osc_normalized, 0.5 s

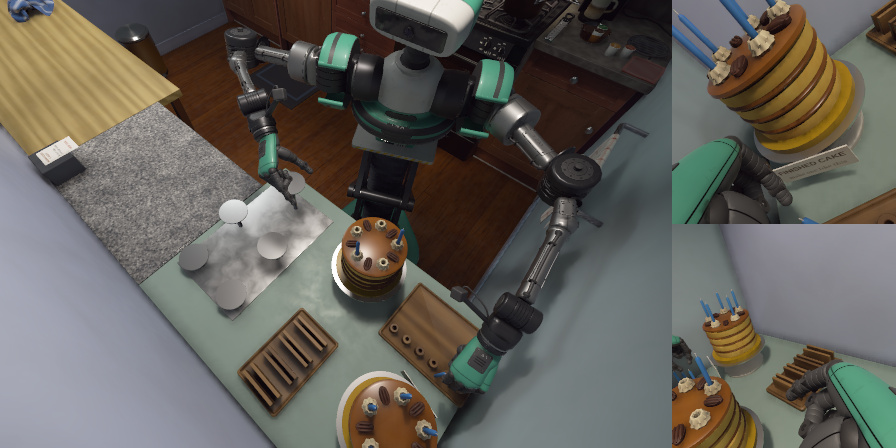R 407 -193 277, 8 75 -65, 100 -8 3, 60, tips 15 -5 124, 15 98 125, 6 44 74, -10 40 66, -22 39 60. L 695 252 121, 6 -2 -100, -93 35 -7, 8, tips 15 -30 124, 15 -64 126, 7 -43 74, -10 -41 66, -21 -39 60. Base. Camera 824 11 887, -48 -13 -87, -28 96 1

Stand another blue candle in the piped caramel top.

[0.000, 0.000, 0.000, 0.000, 0.000, 0.000, -0.25, 0.000, 0.000, 0.000, 0.000, 0.000, 0.000, 0.000, 0.000, 0.000, 0.000, 0.000, 0.000, 0.000, 0.000, 0.000, 0.013, 0.009, -0.012, 0.001, 0.001, 0.005, 0.83, 0.000, 0.000, 0.000, 0.000, 0.000, 0.000, 0.000, 0.000, 0.000, 0.000, 0.000, 0.000, 0.000, 0.000, 0.000, 0.000, 0.000, 0.000]
